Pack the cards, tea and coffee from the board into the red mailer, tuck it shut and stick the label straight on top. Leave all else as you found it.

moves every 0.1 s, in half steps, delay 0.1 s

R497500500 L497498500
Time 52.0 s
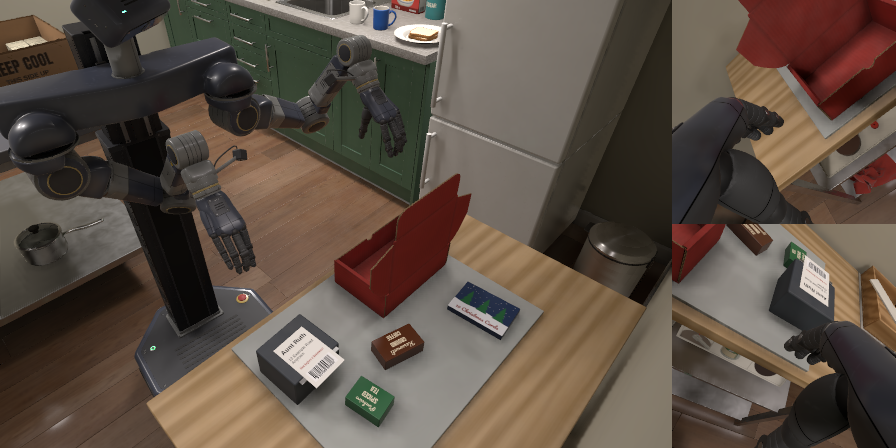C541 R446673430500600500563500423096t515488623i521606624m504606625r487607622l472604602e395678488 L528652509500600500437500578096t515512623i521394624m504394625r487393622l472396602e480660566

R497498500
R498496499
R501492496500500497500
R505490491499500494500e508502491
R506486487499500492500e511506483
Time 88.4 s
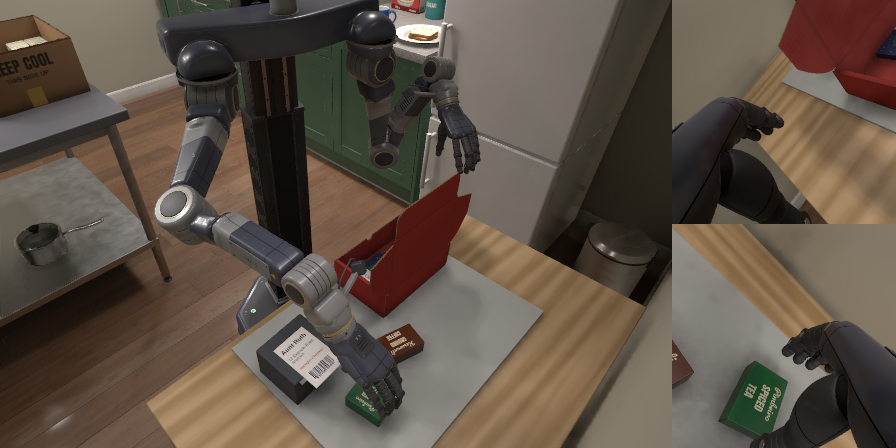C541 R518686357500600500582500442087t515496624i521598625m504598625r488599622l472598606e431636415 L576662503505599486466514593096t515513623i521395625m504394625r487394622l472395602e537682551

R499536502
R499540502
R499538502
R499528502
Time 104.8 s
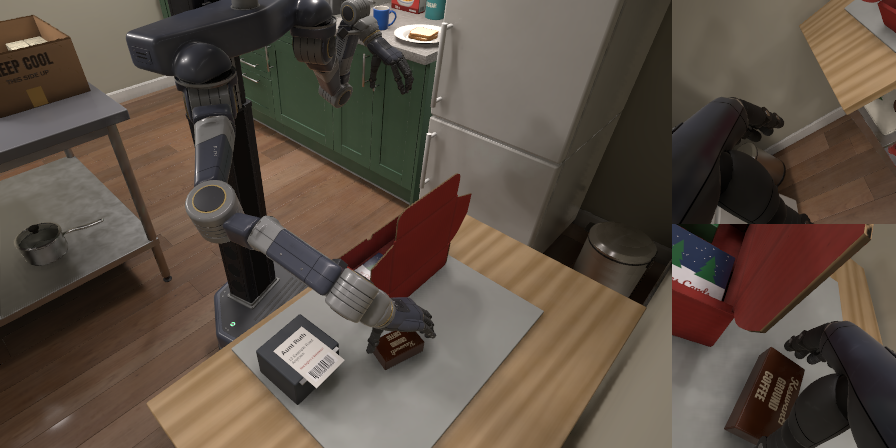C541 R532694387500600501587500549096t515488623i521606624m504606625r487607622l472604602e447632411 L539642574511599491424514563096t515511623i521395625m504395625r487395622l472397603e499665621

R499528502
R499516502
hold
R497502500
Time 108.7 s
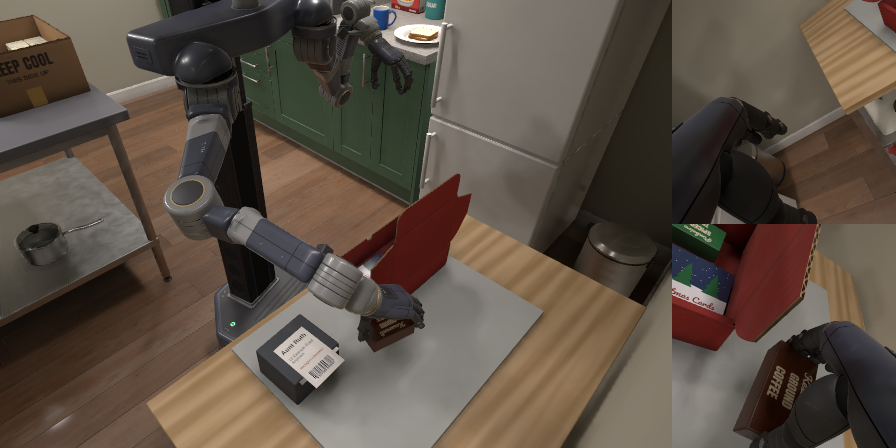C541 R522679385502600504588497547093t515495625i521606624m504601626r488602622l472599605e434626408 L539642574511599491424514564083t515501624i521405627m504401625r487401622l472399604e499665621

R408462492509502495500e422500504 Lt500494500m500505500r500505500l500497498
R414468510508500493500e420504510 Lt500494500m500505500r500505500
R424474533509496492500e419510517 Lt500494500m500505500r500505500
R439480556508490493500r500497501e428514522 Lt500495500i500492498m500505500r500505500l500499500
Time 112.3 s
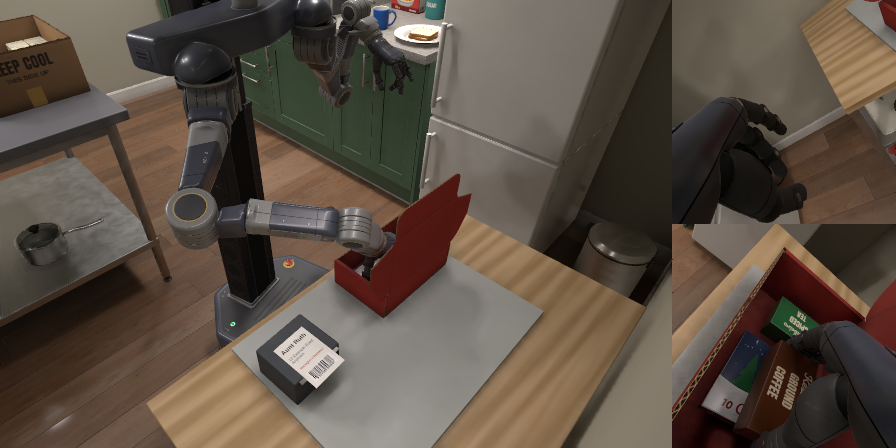C541 R529693435500600501571500570094t515495625i521606624m504601626r488602622l472599605e436635411 L540642574511599491424514563033t515476625i521407625m504449625r487447622l472399604e499665621

Lt500496500i500506500
Lt500495500l500502501
Lt500495500i500505500l500504502
Lt500496500i500505500l500504502
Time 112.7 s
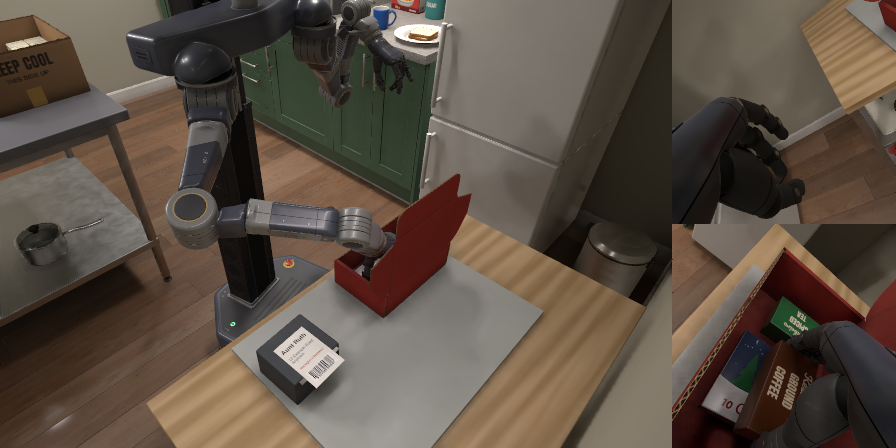C541 R529693435500600501571500570094t515495625i521606624m504601626r488602622l472599605e436635411 L540642574511599491424514563024t515470625i521413625m504449625r488449622l472402606e499665621

Lt500496500i500505500l500505502
Lt500496500i501505500l500505502
Lt499496500i501505500l500505502
Lt499496500i500505500l500506501
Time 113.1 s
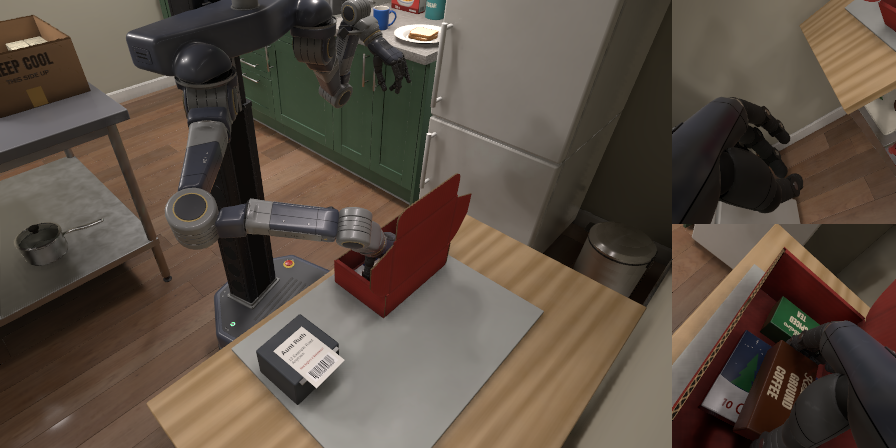C541 R529693435500600501571500570094t515495625i521606624m504601626r488602622l472599605e436635411 L540642574511599491424514563016t515466625i521419625m504449625r488449622l472410609e499665621

Lt500495500i500505500
Lt500495500i500505500l500504500
Lt500495500i500505500l500504500
Lt500495500i500505500l500504500
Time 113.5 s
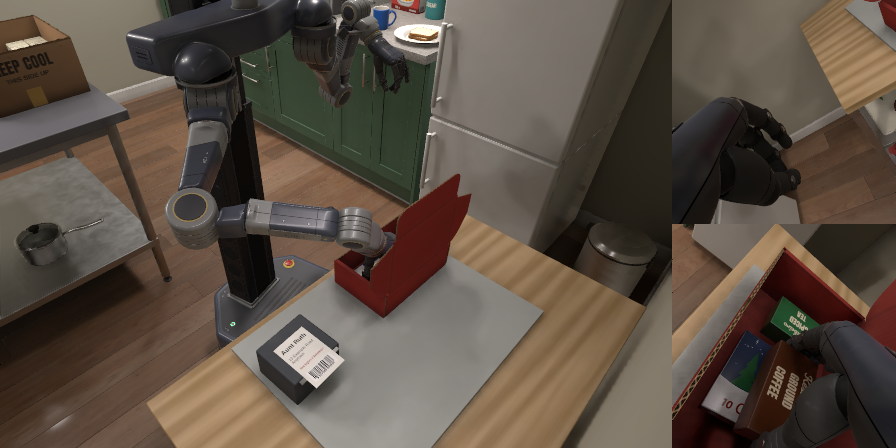C541 R529693435500600501571500570094t515495625i521606624m504601626r488602622l472599605e436635411 L540642574511599491424514563008t515460625i521426625m504449625r488449622l472416609e499665621

Li500505500l500504500
Rt499512502i500493502m501497500r500499500 L498500499i500505500l500504500
Rt500503501i500498501m500499500 L500496487497502497500i500505500l500504500
R500494500t500499500i500501500m500501500r500501500l500501500 L506490471492504494500i500505500l500504500
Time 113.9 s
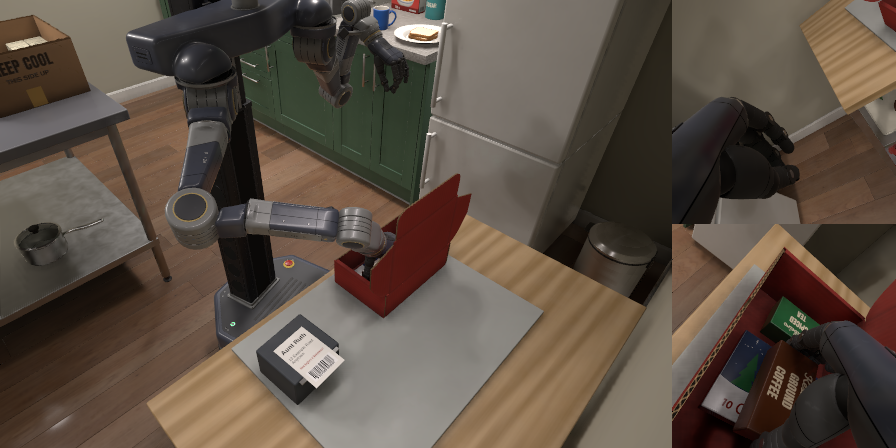C541 R529693435500600501571500570095t515494625i521606624m504602626r488602622l472599605e436635411 L540642573511599490424515564002t515457625i521432625m504449626r488449622l472421609e500665620

R500480500t500498500m500502500r500502500l500502499 L512484448488504490500i500505500l500504500
R499464502t500499500i500499501m500503500r500503500l500502499 L518480427483506486500i500505500l500504500
R499442504501502498500 L520476415483508483500i500505500l500504500
R507426508502504494500t500497499l500503498e495470491 L521474411480510484500i500505500l500504500
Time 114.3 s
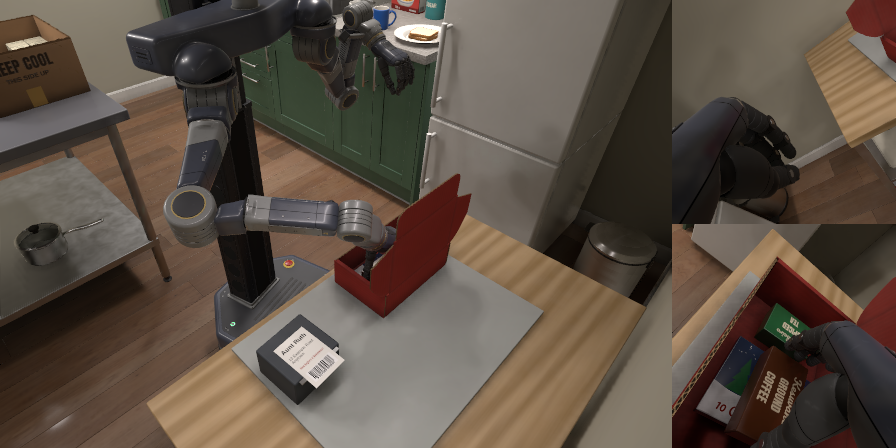C541 R529686435501600501572499570096t515492624i521606624m504605626r487605622l472601604e435632410 L545637557520596479430529565000t515457625i521438625m504449626r488449622l472426609e507666617

R516422521507512488500t500497499m500501500r500501500e491476492 L522474410478510482500i500505500l500505500
R528424536514520480500t500497499r500501500l500503498e487492497 L522476410478508482500i500505500l500505500
R537428546517526473500m500501500r500501500e483506502 L520476408480508484500i500505500l500505500
R544432551516530467500e485512503 L519476407481508485500i500506500l500506500
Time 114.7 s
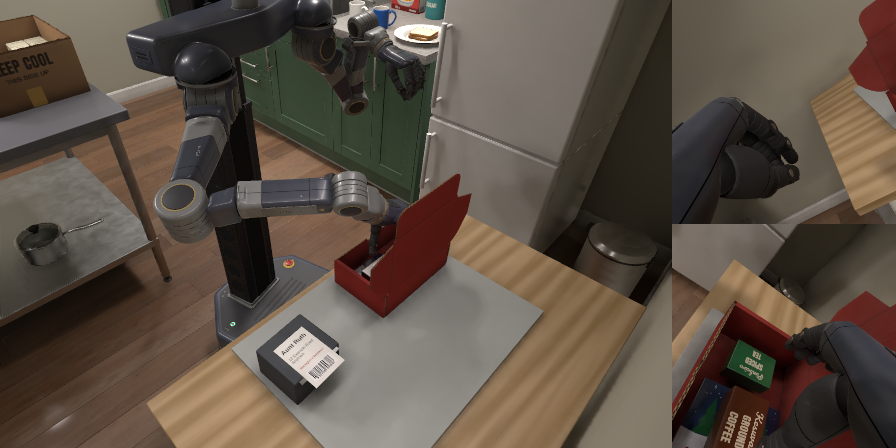C541 R536669443516598508579482558096t515488623i521606624m504606626r487606622l472601604e433629409 L550632536529588463439547564000t515457625i521444626m504449626r488449622l472432609e516667609

R546432555516532464500e490510502 L514476406481508485500t500498499l500506500
R546434555515532463500i500499501 L513478408483508486500t501484494i499508497m500505498l501513500
R541440551512530466500 L511480416484506487500t501485494m500504498
R535446549508526471500 L509482425487504487500t501493497i500502498m500502499
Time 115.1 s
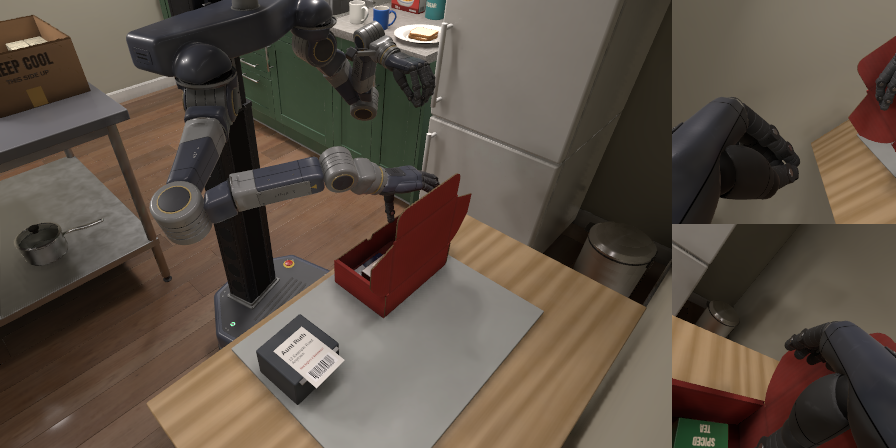C541 R547654454544589511582455535096t515488623i521606624m504606626r487606622l472601604e432630409 L554627515534580450448560561000t515455624i521447626m504450625r488449622l472445610e525667599

R535444539506530474500e536558522 L509482422489504488500t501498499i500501499m500501500
R540440520505538478500 L509482412488506490500
R539440487504546488500i500502499 L507482405486506489500t500497499m500501499e530492447
R532444457503550500500 L506482404486504489500e527492445
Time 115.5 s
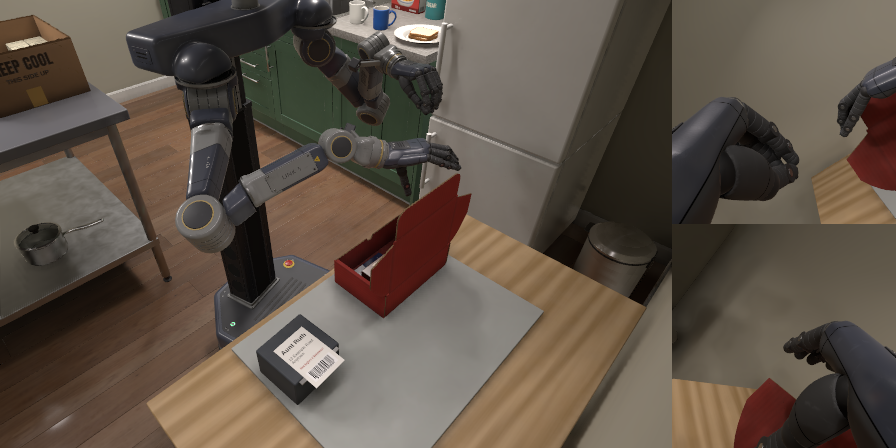C541 R556641458558582500581442511096t515488623i521603625m504606626r487606622l472601604e443643415 L556623495538572442456569557000t515456624i521446625m504450626r488449622l473447609e532666588

R515456437508546509500 L504484403486504489500e521494440
R491474426516536515500 L501488403488504490500e515496440
R466494421523526516500 L500492402488504490500e511496439
R446508417530518517500 L497496402489502488500e504498438
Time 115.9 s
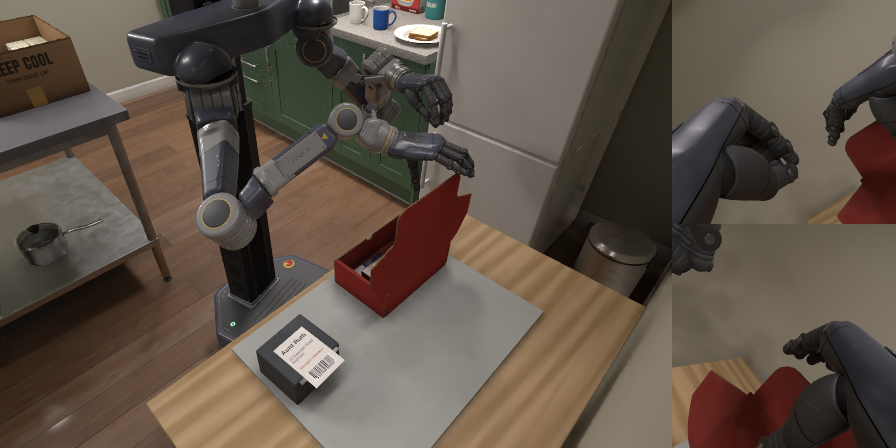C541 R555636442548587495585452480096t515488623i521601626m504606626r487606622l472602604e447640414 L557620473541563434463577551000t515456624i521446625m504449625r488449622l473447609e536664574

R436516417536514516500 L494502403490502490500e498498436
R433518417538514513500 L494504403489502491500e493498435
R433520417538516510500 L494508403489500491500e490498436
R435520419539518509500 L493512404491498492500e486496435
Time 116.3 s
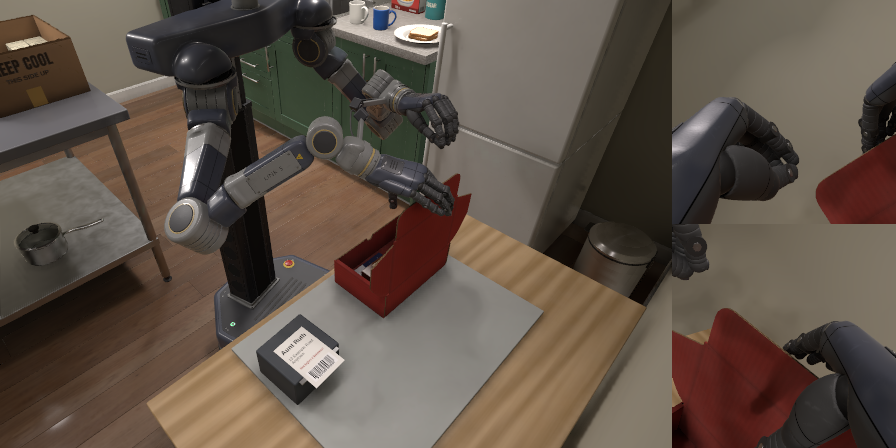C541 R540640424540590516586470459096t515488623i521601626m504606626r487606622l472602604e431643414 L556620450545555430469583546000t515456624i521446625m504449625r488449622l473447609e536663560

R435520419542520506500 L493514407491500492500e483496435
R432522419542520503500 L492512411489500494500e481494438
R432522422540522502500 L494510428491498495500
R437520426538522500500 L497506453494498495500
